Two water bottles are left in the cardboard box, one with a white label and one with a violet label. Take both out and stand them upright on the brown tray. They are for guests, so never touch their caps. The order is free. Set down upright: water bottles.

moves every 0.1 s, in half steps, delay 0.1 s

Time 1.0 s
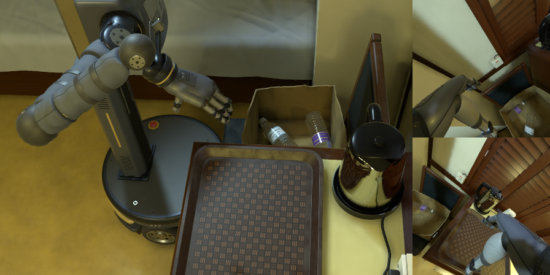C553 R471744451500600500599500486096t515488623i521606624m504606625r487607622l472604602e380737442 L538741548500600500401500514096t515512623i521394624m504394625r487393622l472396602e499714629

hold
R502500501
R508504503503498500500
R518510505504496498500
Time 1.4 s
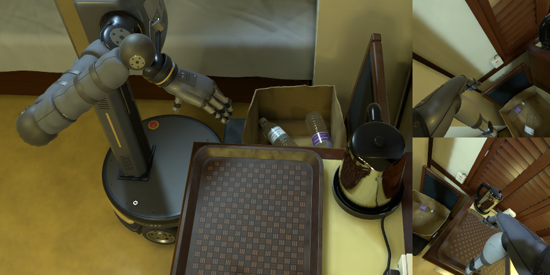C553 R471744451500600500599500486096t515488623i521606624m504606625r487607622l472604602e380737442 L538741548500600500401500514096t515512623i521394624m504394625r487393622l472396602e499714629

R531516507508492496500
R545524512511488495500e535524481
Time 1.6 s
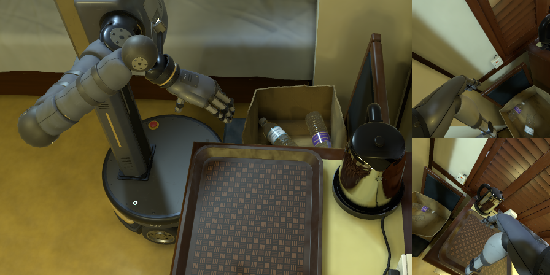C553 R473745451501600502599499488096t515488623i521606624m504606625r487607622l472604602e381738441 L538741548500600500401500514096t515512623i521394624m504394625r487393622l472396602e499714629

R557530520513486495500e549534476
R567534527515484493500e556538476
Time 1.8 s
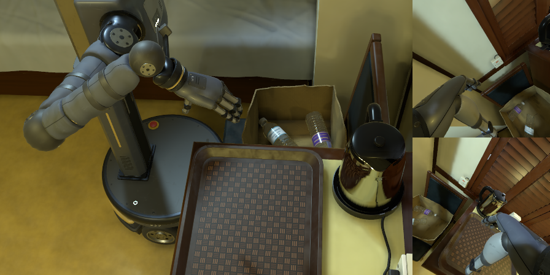C553 R478747453502600506600498492096t515488623i521606624m504606625r487607622l472604602e385740439 L538741548500600500401500514096t515512623i521394624m504394625r487393622l472396602e499714629

R577538537517482493500e565542477
R583542548520480492500e574546478
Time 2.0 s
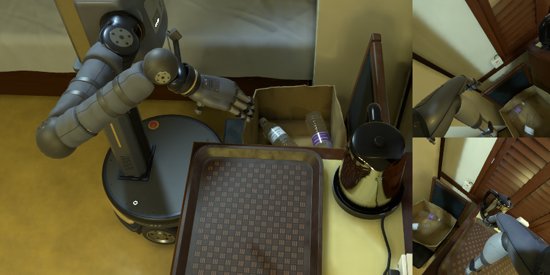C553 R485751456504599512600496498096t515488623i521606624m504606625r487607622l472604602e392745436 L538741548500600500401500514096t515512623i521394624m504394625r487393622l472396602e500714629

R590548560521478490500
R596558569522478493500
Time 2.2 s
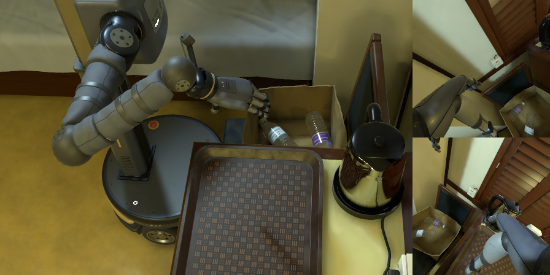C553 R494756461505598520600493506096t515488623i521606624m504606625r487607622l472604602e400750434 L538741548500600500401500514096t515512623i521394624m504394625r487393622l472396602e499714629

R598584573523480502500e596554496
R599610579523480509500e600548507
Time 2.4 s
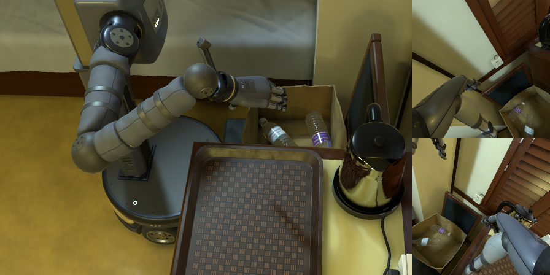C553 R505762469506596528599490514096t515488623i521606624m504606625r487607622l472604602e411756433 L538741548500600500401500514096t515512623i521394624m504394625r487393622l472396602e499714629

R594624590518478513500e602546515
R583630604514478512500e605546524
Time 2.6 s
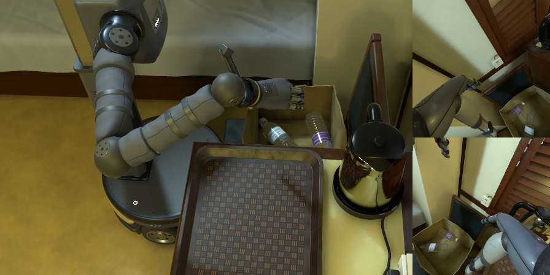C553 R513771476502594535598491519096t515488623i521606624m504606625r487607622l472604602e422762433 L538741548500600500401500514096t515512623i521394624m504394625r487393622l472396602e500714629

R571632615508478513500e605542534
R555632621504478512500e602536542
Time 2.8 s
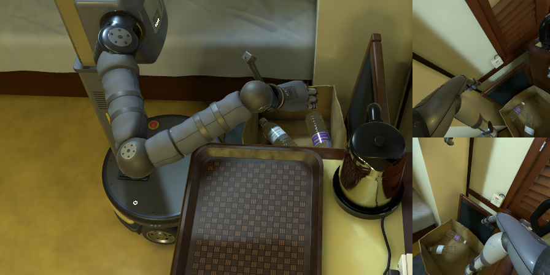C553 R523785486493591541596495527096t515488623i521606624m504606625r487607622l472604602e434767436 L538741548500600500401500514096t515512623i521394624m504394625r487393622l472396602e499714629

R540628621499478512500e592530547
R524624616496478509500e587524551 L499500502
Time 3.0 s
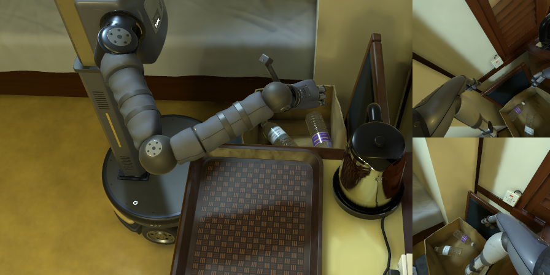C553 R531803503483589542593500538096t515488623i521606624m504606625r487607622l472604602e445771441 L538741548500600500401500514096t515512623i521394624m504394625r487393622l472396602e499714629

R512614608493478507500e577522554
R503604597489480505500e568516552
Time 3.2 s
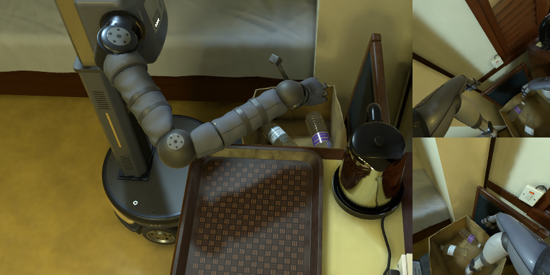C553 R533813513477588540590504544096t515488623i521606624m504606625r487607622l472604602e455774447 L538741548500600500401500514096t515512623i521394624m504394625r487393622l472396602e499714629

R498592584489482502500e559512551
R494578569490482500500e548510546
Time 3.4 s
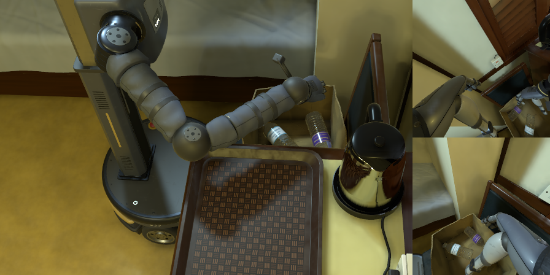C553 R534828527470589534585509553096t515488623i521606624m504606625r487607622l472604602e463776453 L538741548500600500401500514096t515512623i521394624m504394625r487393622l472396602e499714629

R490566556490484500500e540504540
R492552543491488499500e532502535
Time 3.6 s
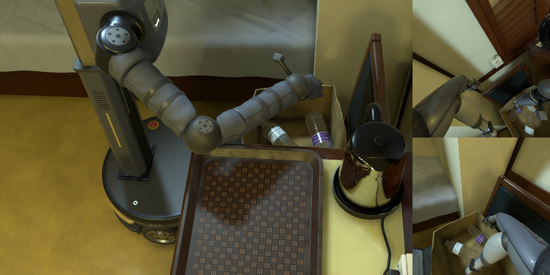C553 R533837535467590528580511558096t515488623i521606624m504606625r487607622l472604602e469777458 L538741548500600500401500514096t515512623i521394624m504394625r487393622l472396602e499714629

R494536530494490498500e522502525
R495522518496494499500
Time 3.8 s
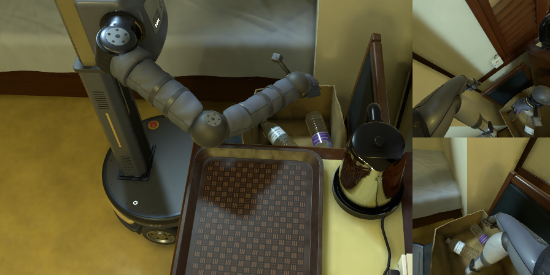C553 R533844540466591523577513562096t515488623i521606624m504606625r487607622l472604602e473778462 L538741548500600500401500514096t515512623i521394624m504394625r487393622l472396602e499714629

R497510508
R499502502
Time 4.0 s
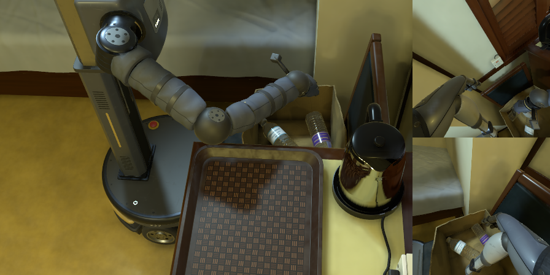C553 R532846542465592520576514564096t515488623i521606624m504606625r487607622l472604602e474778464 L538741548500600500401500514096t515512623i521394624m504394625r487393622l472396602e499714629

hold
hold
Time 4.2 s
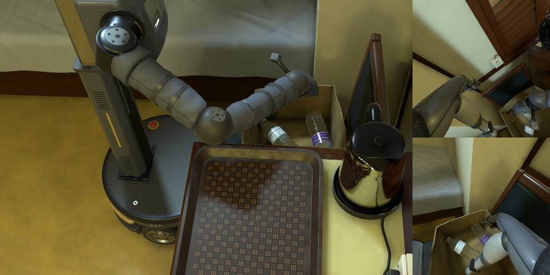C553 R532847542465592520576515564096t515488623i521606624m504606625r487607622l472604602e474778464 L538741548500600500401500514096t515512623i521394624m504394625r487393622l472396602e499714629

R502514511497502500500t500504501i500496501m500496500r500496500l500497502
R504530525495504504500m500495500r500495500
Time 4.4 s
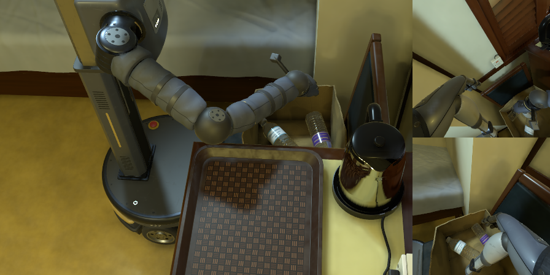C553 R532847542466592520576515563096t515488623i521606624m504606625r487607622l472604602e474778464 L538741548500600500401500514096t515512623i521394624m504394625r487393622l472396602e499714629

R504540532488506506500i500494501m500495500r500495500l500497502
R506546533481508506500t500506500i500494500m500495500r500495500l500496502
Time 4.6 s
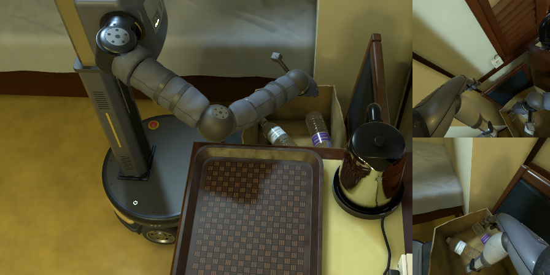C553 R532850545465592519577517562096t515491624i521602625m504603625r488603622l472602604e476779467 L538741548500600500401500514096t515512623i521394624m504394625r487393622l472396602e499714629

R507558539475510504500m500495500r500495500
R504572544472512502500t500510502i500497501m500497500l500497501e538508575
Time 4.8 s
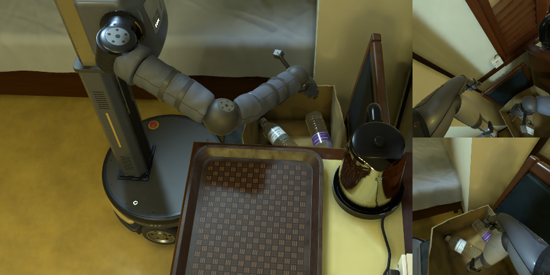C553 R533857549462592512578525557088t515495624i521597626m504599625r488599622l472599605e479780472 L538741548500600500401500514096t515512623i521394624m504394625r487393622l472396602e499714629

R499584543473506493500t500501500i500501500m500498500l501500500e531516575
R498588538476500486500i500500499l500499500e518528569
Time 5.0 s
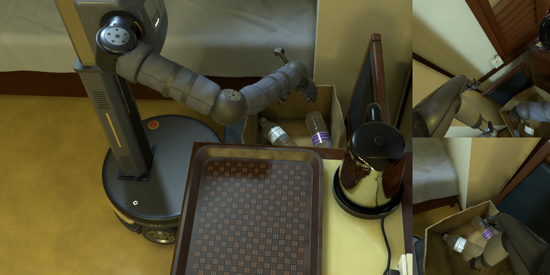C553 R533863553462592506580530552084t515498625i521596626m504597625r488597622l472598606e484781481 L538741548500600500401500514096t515512623i521394624m504394625r487393622l472396602e499714629

R493582527484494481500i500500499l500499501e508534552
R492572519489490480500l500499500
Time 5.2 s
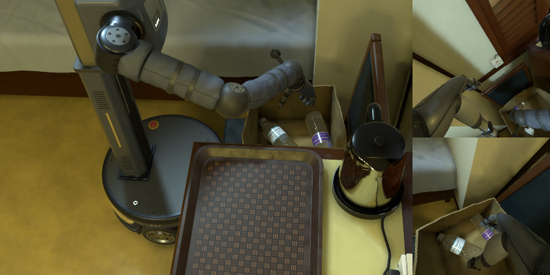C553 R533873556466594497581531549083t515498625i521596626m504597625r488597622l472598606e486784489 L538741548500600500401500514096t515512623i521394624m504394625r487393622l472396602e499714629

R492560511494492484500
R494544508497496491500
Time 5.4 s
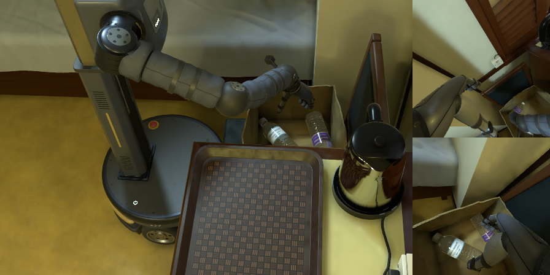C553 R533881558473596492582527551084t515497624i521596625m504597625r488597622l472597606e486788493 L538741548500600500401500514096t515512623i521394624m504394625r487393622l472396602e499714629

R498524503l500499501
hold
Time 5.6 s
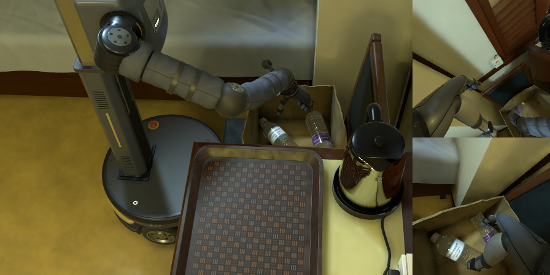C553 R532887559477597490582525552084t515497624i521596625m504597625r488597622l472597606e485791495 L538741548500600500401500514096t515512623i521394624m504394625r487393622l472396602e499714629

hold
Rl500501500
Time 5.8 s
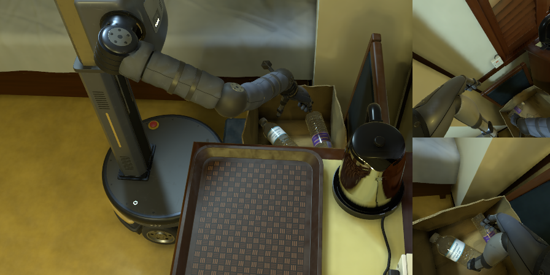C553 R532888559477597490582525552084t515497624i521596625m504597625r488597622l472597606e485792495 L538741548500600500401500514096t515512623i521394624m504394625r487393622l472396602e499714629

hold
R500508500e500506500 L500510500e500510500
R500522500e502520501 L500522500e500522500
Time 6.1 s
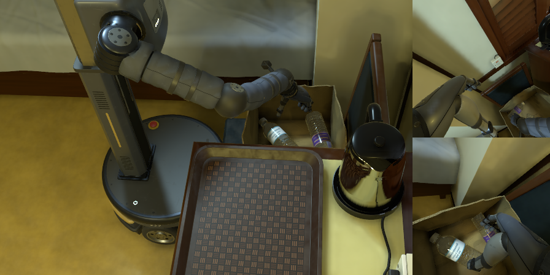C553 R532887559477597490582525552084t515497624i521596625m504597625r488597622l472596607e485792495 L538741548500600500401500514096t515512623i521394624m504394625r487393622l472396602e499714629

R500530500e501530498 L500530500e500530500
R500526500e501526498 L500524500e500526500
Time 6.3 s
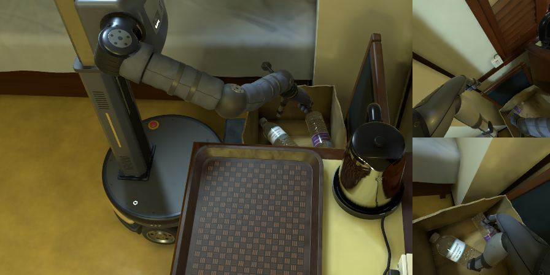C553 R532890559477597490582525552084t515497624i521596625m504597625r488597622l472596607e485794496 L538743548500600500401500514096t515512623i521394624m504394625r487393622l472396602e500716629

L500512500
hold
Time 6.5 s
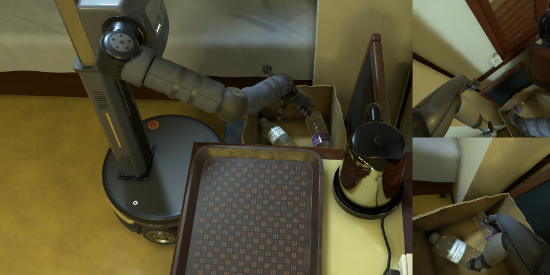C553 R532893559477597490582525552084t515497624i521596625m504597625r488597622l472596607e485797495 L538746548500600500401500514096t515512623i521394624m504394625r487393622l472396602e499720629

hold
hold
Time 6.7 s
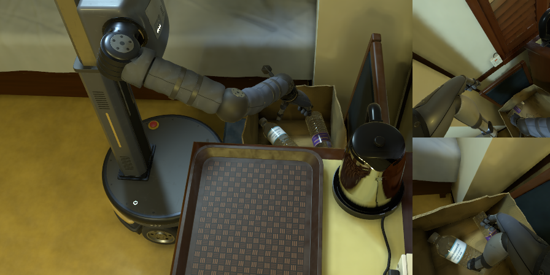C553 R532893559477597490582525552084t515497624i521596625m504597625r488597622l472596607e485797495 L538747548500600500401500514096t515512623i521394624m504394625r487393622l472396602e500720629

hold
R495516494m500499500 L500500500
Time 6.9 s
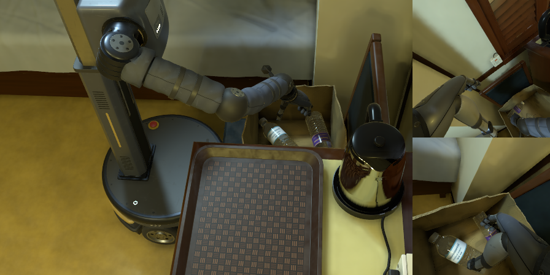C553 R532893559477597490582525552084t515497624i521596625m504597625r488597622l472596607e485797495 L538747548500600500401500514096t515512623i521394624m504394625r487393622l472396602e500720629

R486534488
R478554482
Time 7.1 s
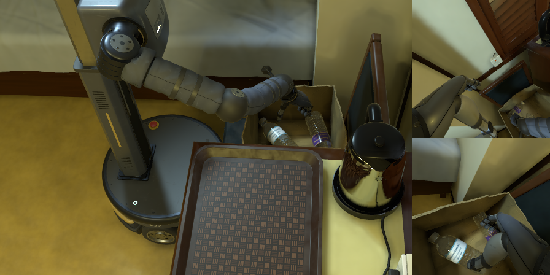C553 R532893559477597490582525552084t515497624i521596625m504597625r488597622l472596607e485798495 L538747548500600500401500514096t515512623i521394624m504394625r487393622l472396602e500720629

R475570480502498501500
R473582479
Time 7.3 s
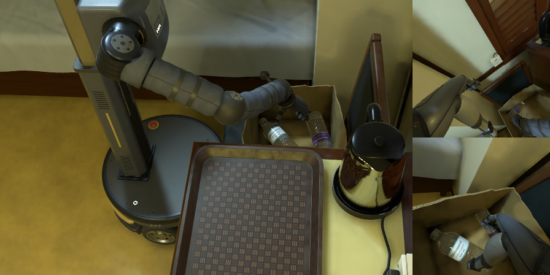C553 R529900557477597490582525552084t515497624i521596625m504596625r488597622l472596607e483801495 L538747548500600500401500514096t515512623i521394624m504394625r487393622l472396602e500720629

R477582481e476544520
R480570486e481536523
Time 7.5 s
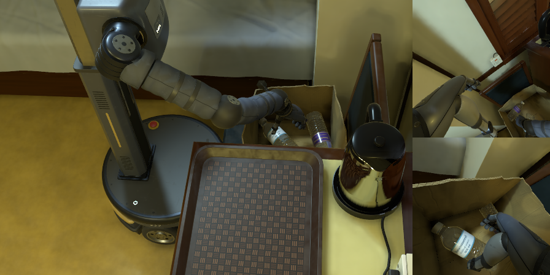C553 R527907555476597490581525553084t515497624i521596625m504596625r488597622l472596607e480807497 L538747548500600500401500514096t515512623i521394624m504394625r487393622l472396602e500720629

R487556491e483530525
R490542493
